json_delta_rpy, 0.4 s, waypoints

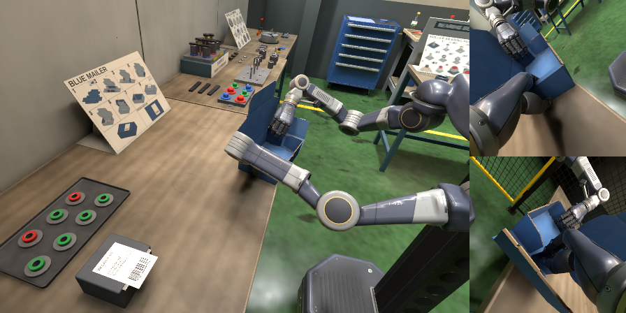R 529 -268 898, 25 12 -96, 3 99 13, 0, tips 16 41 124, 22 54 126, 5 52 124, -12 50 120, -27 49 108. L 580 -26 870, -3 -9 -100, 33 94 -10, 4, tips 16 -50 122, 21 -68 125, 4 -69 124, -12 -69 121, -27 -79 109. Base. Camera 549 683 1481, 13 -79 -61, -97 -22 8

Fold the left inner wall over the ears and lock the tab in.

{"right": {"position": {"x": -0.3, "y": -0.4, "z": -1.9}, "rotation": {"roll": 0.0, "pitch": 0.3, "yaw": 0.2}, "thumb": {"thumb_x": -1.7, "thumb_y": 22.7, "thumb_z": -9.9}, "index": {"index_x": -3.0, "index_y": -23.0, "index_z": -11.0}, "middle": {"middle_x": -0.3, "middle_y": -3.8, "middle_z": -2.1}, "ring": {"ring_x": 0.5, "ring_y": -1.3, "ring_z": -0.6}, "little": {"little_x": -0.1, "little_y": 0.0, "little_z": 0.0}}, "left": {"position": {"x": -4.0, "y": -12.5, "z": 1.1}, "rotation": {"roll": 2.3, "pitch": -0.6, "yaw": 0.0}, "grip": 0.00, "thumb": {"thumb_x": 0.2, "thumb_y": -18.6, "thumb_z": -9.3}, "index": {"index_x": 0.1, "index_y": 13.3, "index_z": -3.9}, "middle": {"middle_x": 0.2, "middle_y": 5.4, "middle_z": -1.3}, "ring": {"ring_x": 0.4, "ring_y": 3.5, "ring_z": -0.9}, "little": {"little_x": 0.0, "little_y": 3.3, "little_z": 0.0}}, "base": {"forward": 0.1, "left": 0.2, "turn_left": 0.0}}
